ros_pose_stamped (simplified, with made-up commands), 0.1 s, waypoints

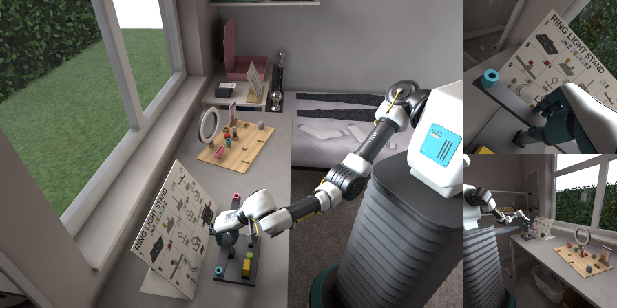R 668 -191 163, 0 -6 -100, 85 -52 4, 24, tips 16 28 127, 21 68 129, 1 66 130, -10 40 66, -21 39 59. Base. Camera 866 355 1002, -31 -72 -63, -90 42 -4
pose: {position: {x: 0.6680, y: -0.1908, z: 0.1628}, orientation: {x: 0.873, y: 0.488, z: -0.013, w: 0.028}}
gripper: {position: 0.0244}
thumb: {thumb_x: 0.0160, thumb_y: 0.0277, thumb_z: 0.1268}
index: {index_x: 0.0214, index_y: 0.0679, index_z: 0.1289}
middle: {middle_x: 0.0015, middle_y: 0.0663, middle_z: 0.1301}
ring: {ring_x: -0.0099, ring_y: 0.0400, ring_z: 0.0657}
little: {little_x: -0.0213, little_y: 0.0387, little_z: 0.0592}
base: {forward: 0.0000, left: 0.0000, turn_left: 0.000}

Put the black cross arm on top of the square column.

pose: {position: {x: 0.6681, y: -0.1910, z: 0.1637}, orientation: {x: 0.873, y: 0.488, z: -0.013, w: 0.026}}
gripper: {position: 0.0258}
thumb: {thumb_x: 0.0160, thumb_y: 0.0257, thumb_z: 0.1268}
index: {index_x: 0.0204, index_y: 0.0699, index_z: 0.1289}
middle: {middle_x: 0.0015, middle_y: 0.0683, middle_z: 0.1301}
ring: {ring_x: -0.0100, ring_y: 0.0400, ring_z: 0.0657}
little: {little_x: -0.0206, little_y: 0.0388, little_z: 0.0587}
base: {forward: 0.0000, left: -0.0002, turn_left: 0.000}
